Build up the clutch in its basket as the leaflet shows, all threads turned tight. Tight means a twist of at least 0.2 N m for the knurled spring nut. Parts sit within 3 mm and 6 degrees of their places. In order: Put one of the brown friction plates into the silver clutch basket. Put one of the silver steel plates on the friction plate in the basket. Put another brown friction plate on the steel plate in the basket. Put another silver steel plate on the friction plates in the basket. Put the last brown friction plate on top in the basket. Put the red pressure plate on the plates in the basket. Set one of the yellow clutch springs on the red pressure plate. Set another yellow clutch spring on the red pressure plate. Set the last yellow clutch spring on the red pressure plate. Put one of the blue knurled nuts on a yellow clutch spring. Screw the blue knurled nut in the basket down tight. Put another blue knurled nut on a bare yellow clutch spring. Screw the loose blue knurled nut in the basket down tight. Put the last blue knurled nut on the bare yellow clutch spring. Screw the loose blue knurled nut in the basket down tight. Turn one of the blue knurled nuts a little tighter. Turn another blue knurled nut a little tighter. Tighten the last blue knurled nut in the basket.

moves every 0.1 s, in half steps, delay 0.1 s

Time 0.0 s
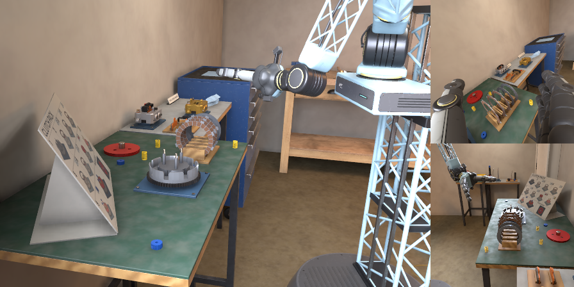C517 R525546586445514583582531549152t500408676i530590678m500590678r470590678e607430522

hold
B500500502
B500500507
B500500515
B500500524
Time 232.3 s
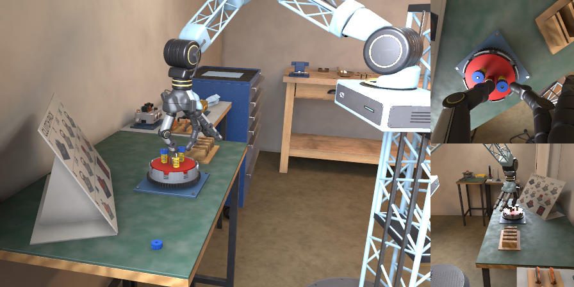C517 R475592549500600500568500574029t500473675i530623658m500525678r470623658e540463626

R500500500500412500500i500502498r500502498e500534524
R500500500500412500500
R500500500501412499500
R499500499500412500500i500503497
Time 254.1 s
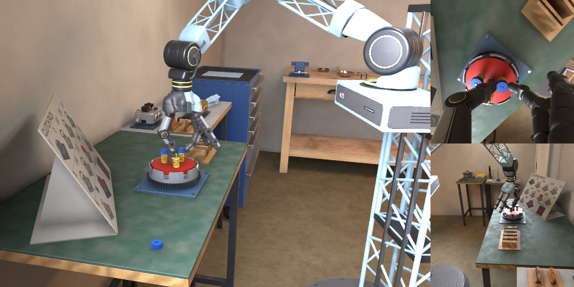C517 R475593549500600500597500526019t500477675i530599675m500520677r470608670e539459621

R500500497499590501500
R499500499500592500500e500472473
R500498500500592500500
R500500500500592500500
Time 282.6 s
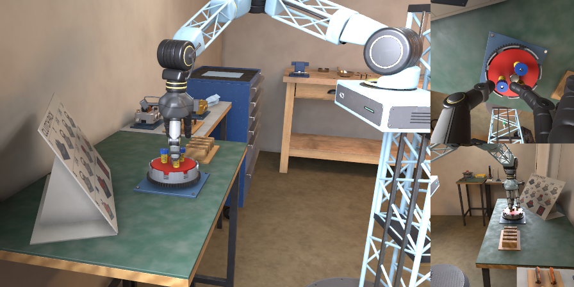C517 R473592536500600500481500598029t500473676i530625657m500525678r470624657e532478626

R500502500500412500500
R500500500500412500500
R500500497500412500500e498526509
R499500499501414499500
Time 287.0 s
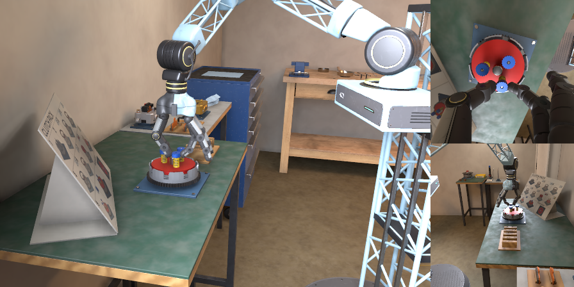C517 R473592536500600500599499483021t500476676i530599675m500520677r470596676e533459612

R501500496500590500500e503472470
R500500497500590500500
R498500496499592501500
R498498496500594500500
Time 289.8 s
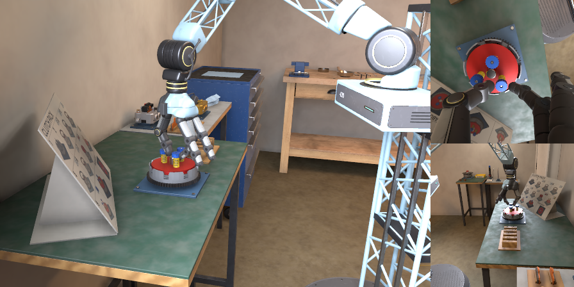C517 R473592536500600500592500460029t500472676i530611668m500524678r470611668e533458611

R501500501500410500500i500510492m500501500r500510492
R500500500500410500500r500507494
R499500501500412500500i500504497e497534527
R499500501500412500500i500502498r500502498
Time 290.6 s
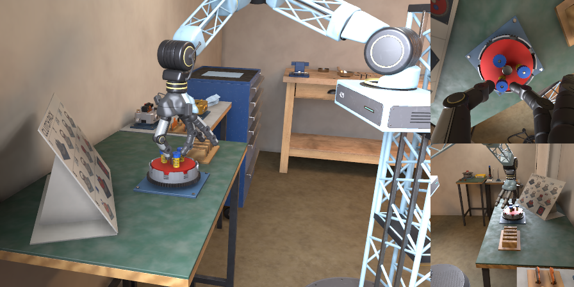C517 R473592536500600500564500577029t500472676i530622660m500525678r470624657e533470621

R500500500500414500500
R500500500501414501500
R500500500500412500500i500503498e496528513
R500500500500412500500
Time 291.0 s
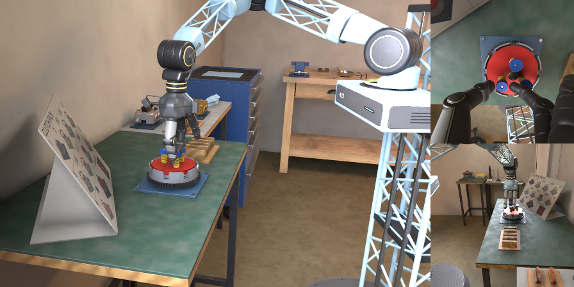C517 R473592536500600500507500600029t500473676i530622659m500525678r470624657e532475624

R499500501500412500500
R500500497500412500500e498528511
R499500499500412500500
R499502499500412500500
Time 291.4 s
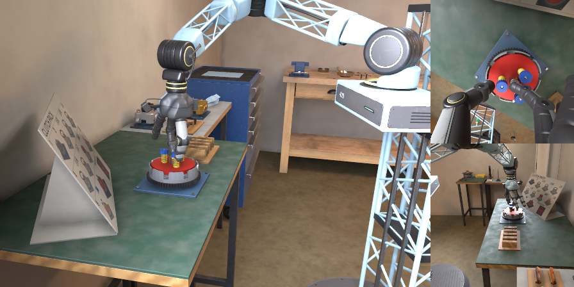C517 R473592536500600500446500584029t500473676i530624657m500525678r470624657e532481627

R500500500500414500500
R500500500501414499500e498524509
R500500500501414499500
R500500500500416500500
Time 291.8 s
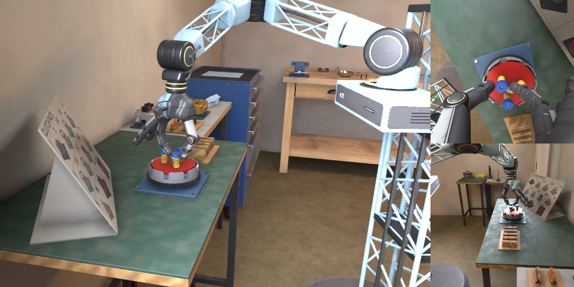C517 R472592536500600500407500536029t500473676i530625657m500525678r470624657e532485629

R500500500500416500500
R500500500500416500500e499522507
R499500499500416500500
R500500497500416500500
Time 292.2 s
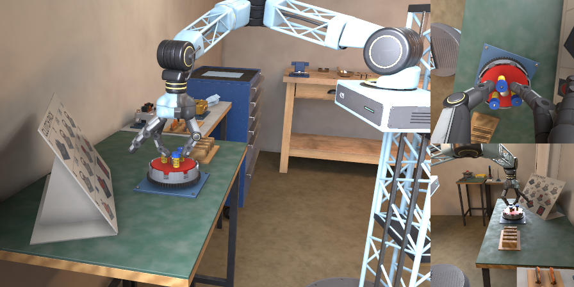C517 R472592536500600500403500476029t500473676i530625657m500525678r470624657e532489630

R501500499500416500500
R501500499500442500500
R500500500500476500500
hold
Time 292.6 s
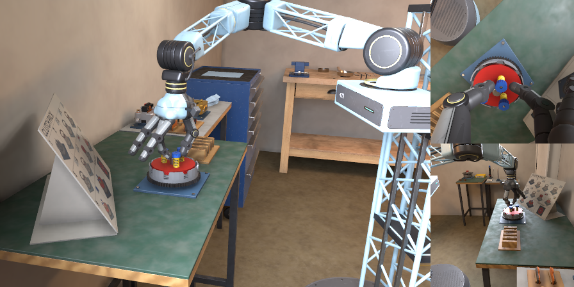C517 R472592536500600499425500434029t500472676i530625657m500525678r470624657e532491631

hold
R500500500500512500500t500504499m500498500e499502499
R500500500500526500500t500505499m500496500
R500500500500552500500t500505500m500496500
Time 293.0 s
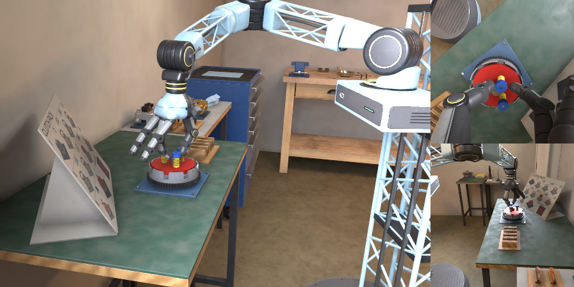C517 R472592536500600499422500437027t500473676i530625657m500524678r470624657e532491631

R500500500500572500500t500503499i500499501m500497499r500499501e500486494
R500500500500584500500t500505498i500494505m500494497r500495505
R499500499500586500500t500508497i500493506m500490496r500493506e500486494
R499498499500586500500i500492506r500493506
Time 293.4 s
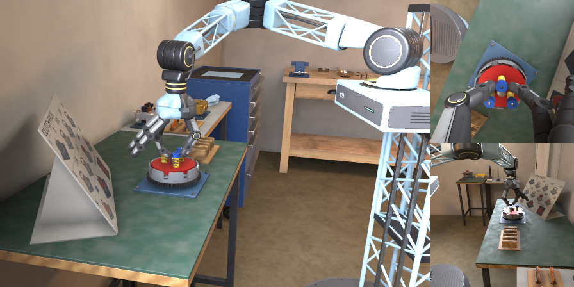C517 R473592536500600500401500484022t500475676i530621660m500520677r470622659e532488630

R500498500500584500500t500509497i500492506m500490497r500492506
R500498500499584501500i500492506r500492506
R500498500499586501500i500492505r500492506e503484497
R500498500500586500500i500492505r500492505
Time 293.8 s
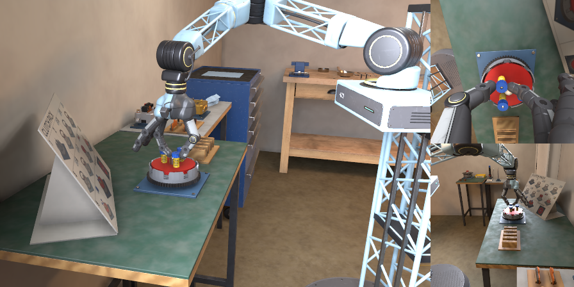C517 R473592536500600500410500543021t500476675i530612667m500520677r470613667e532484628

R500500500500586500500i500492505m500489497r500492505
R500498500500588500500i500492505
R500498500500588500500i500492505r500494503
R500500500500588500500i500493504m500489496e501480490
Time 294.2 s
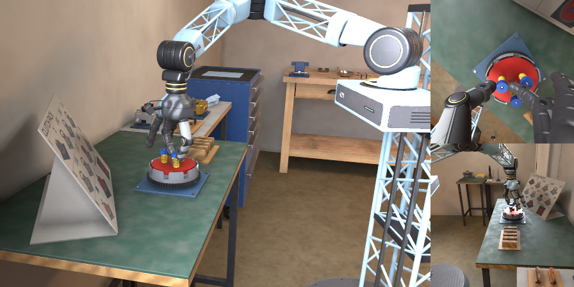C517 R473592536500600500453500588021t500476675i530602673m500520677r470604672e532479626

R500500500500588500500r500496502
R501498499500588500500i500498501r500496502
R501498499499588501500
R501500499499588501500
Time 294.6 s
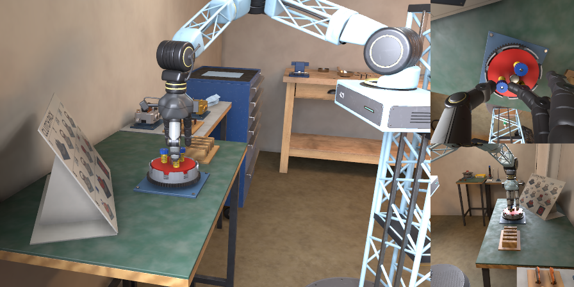C517 R473592536501600500514500599021t500477675i530597676m500521677r470599675e532474623

R501498499500588500500t500507498i500499500m500488496r500497501e502476486
R501500499500588500500
R501500499500588500500
R501498499500588500500i500498500r500499500
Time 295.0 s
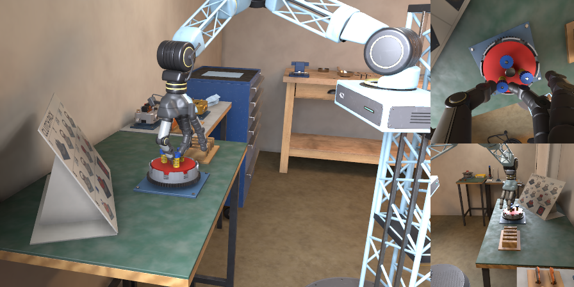C517 R473593536500600500570500571021t500477675i530596676m500521677r470595676e533468620

R501500499500588500500
R501498499500588500500e502474480
R500500497500588500500
R500500497500588500500
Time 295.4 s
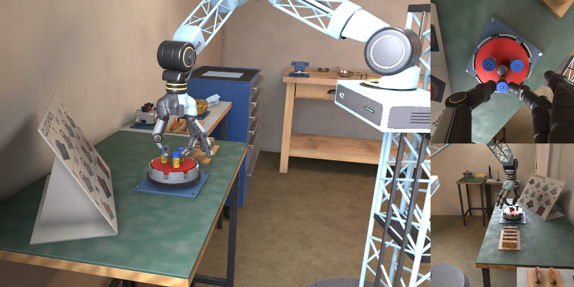C517 R473592536500600500599500516021t500476676i530594676m500521677r470594676e533463615

R500498497500590500500
R500498497500592500500
R500500497500592500500
R500500497501590501500e503470470
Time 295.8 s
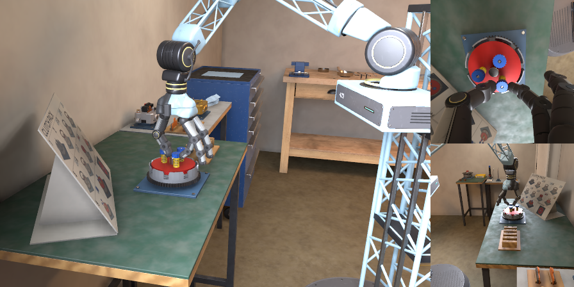C517 R473593536501600500588499452021t500476676i530594676m500520677r470594676e533456608

R500500497501590501500
R500500497500594500500
R500498497500596500500
R499498499499596501500
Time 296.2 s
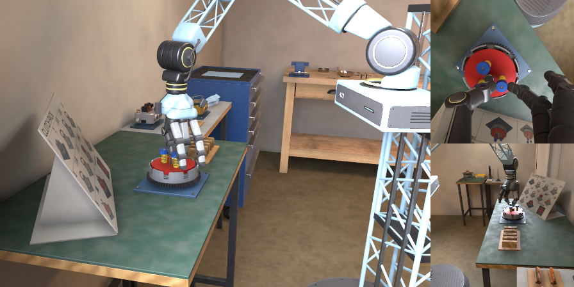C517 R473593536500600500540500408021t500476676i530594676m500520677r470594676e534449601

R499500499499594501500
R499500499500594500500
R499500499500592500500
R499500499500592500500
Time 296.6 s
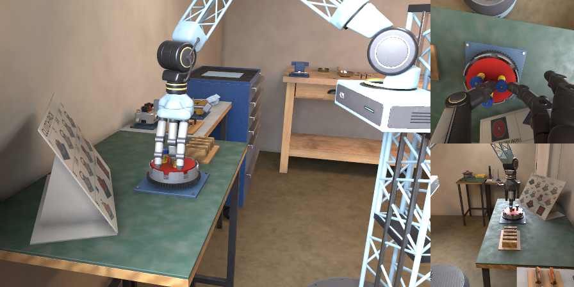C517 R473593535500600500473500404021t500475676i530594676m500519677r470594676e535443592

R499498499500570500500
R499498499500534500500
hold
hold
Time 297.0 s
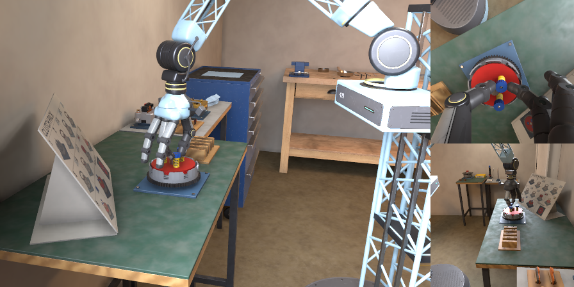C517 R472593535500600500437500422021t500475676i530594676m500519677r470594676e535440587

R499500499500486500500t500507498m500493498
R500500500500470500500t500502499m500498499
R500500500500442500500t500499500m500501500
R501500499500416500500
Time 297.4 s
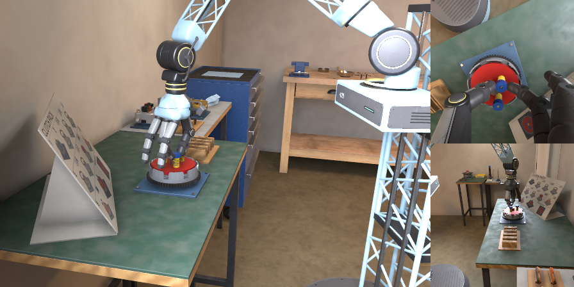C517 R472593535500600500449500414022t500474676i530594676m500520677r470594676e535442590

R500500500500402500500t500499500m500501500
R500500500500402500500t500499500m500501500
R500500500500404500500t500499500i500504498m500503500r500504498
R501500501500404500500
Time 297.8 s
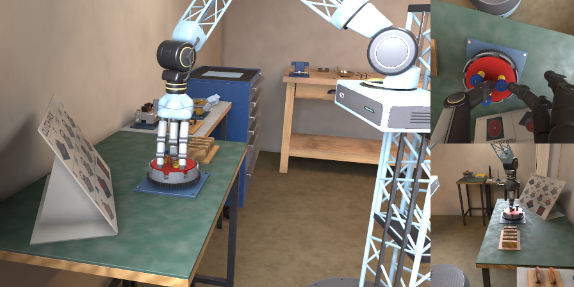C517 R473593535500600500514500401025t500472676i530594676m500521677r470594676e534447599

R501500501500404500500
R501502501500406500500i500503499r500503499
R503502500501408499500i500512494m500501501r500513493e495536539
R501500501500410500500t500501500i500515491m500501501r500516490
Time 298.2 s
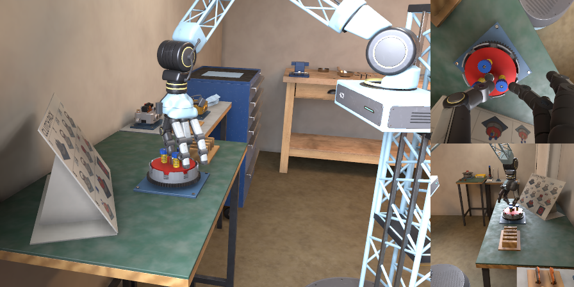C517 R473593535500600500574500432028t500472676i530599674m500523677r470600674e533454607

R500500500500410500500i500516490m500501501r500516490
R499500501500408500500i500513491m500501500r500513491
R500500500500408500500i500509493r500509493
R500500503500412500500i500508494r500507494
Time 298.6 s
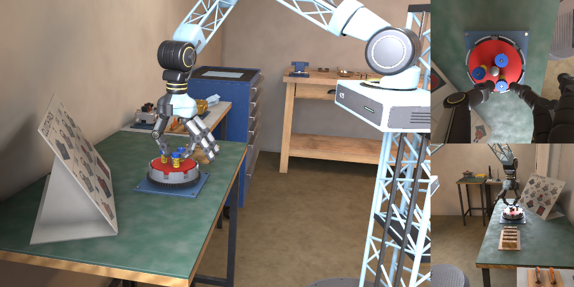C517 R473593536500600500600500492029t500473676i530617662m500525678r470619662e533461613

R501500501500412500500e497534527
R500500500500412500500i500504497
R500502500500412500500
R500500500500412500500r500501499
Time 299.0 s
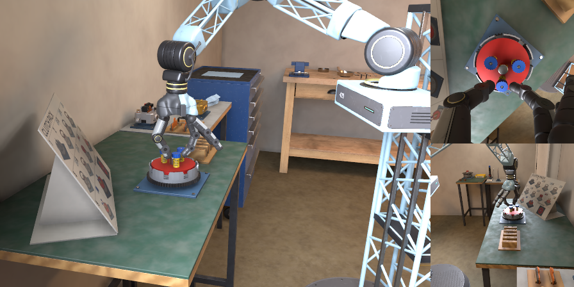C517 R473592536500600500585500553029t500473676i530624657m500525678r470624657e533467619

R500500500500412500500
R499500501500414500500e498530520
R500500500500414500500
R500500500500412500500
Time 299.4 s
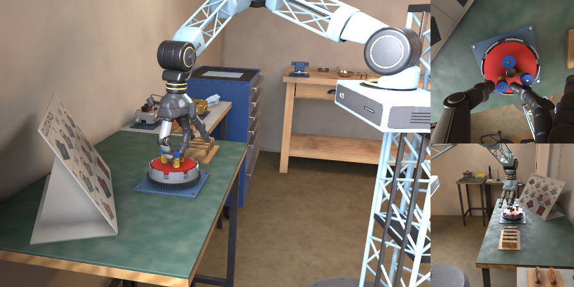C517 R473593536500600500537500593029t500473676i530625657m500525678r470624657e532473623

R500500500500412500500
R499502501500412500500e500530518
R499500501500412500500
R499500499500412500500
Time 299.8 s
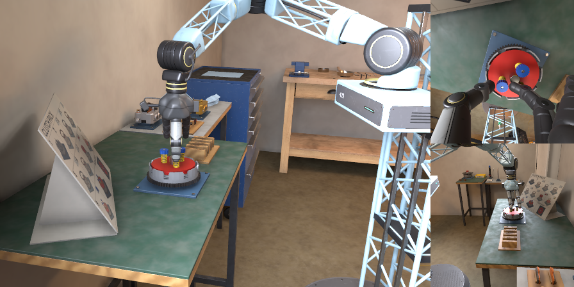C517 R473593536500600500475500597029t500473676i530625657m500525678r470625657e532479626

R499500499500412500500
R500500497500412500500e498524509
R499500499500414500500
R500502500500414500500
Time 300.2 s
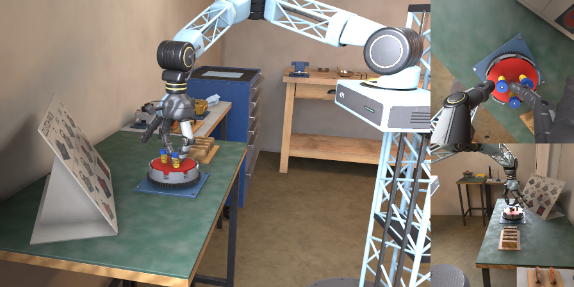C517 R473592536500600499422500563028t500473676i530625657m500524678r470625657e532483628

R500500500500414500500e499524510
R500500500500416500500
R500500500500416500500
R501500499500416500500
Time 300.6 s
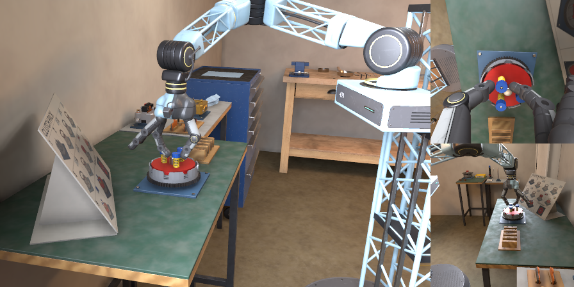C517 R472593536500600499400500507029t500473676i530625657m500525678r470625657e532487630

R500498497500416500500e497520503
R499500499503416500500
R500500500503416500500
R501500499500442500500t500500499
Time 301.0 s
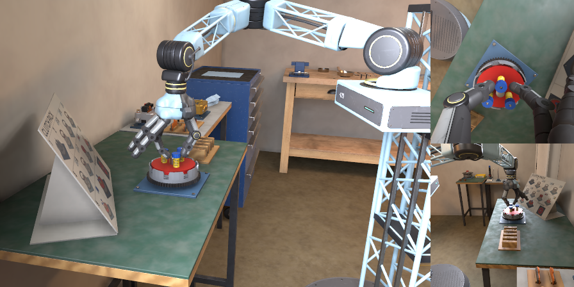C517 R472593536500600500414500448029t500473676i530625657m500525678r470625657e532490630

hold
R500500500500496500500
hold
hold
